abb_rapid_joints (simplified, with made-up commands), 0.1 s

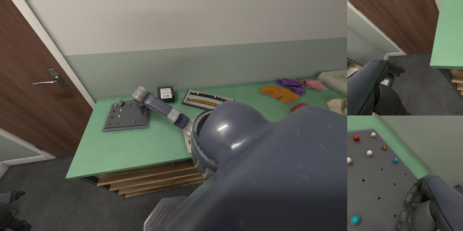R joints 46 45 -55 84 15 -80 38, 584 -335 45, 0 1 -100, 89 -45 0, 6, tips 17 32 106, 18 62 107, 7 43 74, -10 40 66, -22 39 60. L joints 60 54 -67 124 40 -98 38, 438 215 152, 0 0 -100, -100 0 0, 96, tips 15 12 123, 21 -106 124, 4 -106 125, -13 -107 122, -28 -104 102. Torso joints 559. Base. Head -50 48. Camera 78 -67 598, 43 -50 -75, -76 -65 0
T_ROB_R: MoveAbsJ [46.3,45.4,-55.2,83.7,15.1,-80.1,38.3], v10, fine, tool0;
T_ROB_R: g_MoveTo 6.2;
T_ROB_R: Set_thumb [17.4,31.5,105.9];
T_ROB_R: Set_index [18.0,62.3,107.3];
T_ROB_R: Set_middle [6.7,43.2,74.1];
T_ROB_R: Set_ring [-9.9,39.9,65.8];
T_ROB_R: Set_little [-21.6,38.8,59.9];
T_ROB_L: MoveAbsJ [60.3,53.7,-67.4,123.7,39.7,-98.2,37.7], v10, fine, tool0;
T_ROB_L: g_MoveTo 96.0;
T_ROB_L: Set_thumb [15.0,12.0,123.1];
T_ROB_L: Set_index [21.1,-105.7,124.2];
T_ROB_L: Set_middle [4.0,-106.2,125.3];
T_ROB_L: Set_ring [-12.5,-106.9,121.5];
T_ROB_L: Set_little [-28.1,-104.4,102.2];
Set_torso [558.7];
Set_base [0.0,0.0,0.0];
Set_head [-49.7,48.2];

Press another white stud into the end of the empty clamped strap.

T_ROB_R: MoveAbsJ [45.8,45.6,-55.3,83.6,14.9,-80.3,38.7], v200, fine, tool0;
T_ROB_R: g_MoveTo 5.8;
T_ROB_R: Set_thumb [17.5,31.5,106.0];
T_ROB_R: Set_index [17.4,61.7,107.2];
T_ROB_R: Set_middle [6.6,43.3,73.6];
T_ROB_R: Set_ring [-10.0,39.8,65.7];
T_ROB_R: Set_little [-21.6,38.8,59.6];
T_ROB_L: MoveAbsJ [60.8,53.5,-67.4,123.4,39.9,-97.8,37.1], v200, fine, tool0;
Set_base [27.1,31.8,0.0];
Set_head [-49.6,48.2];
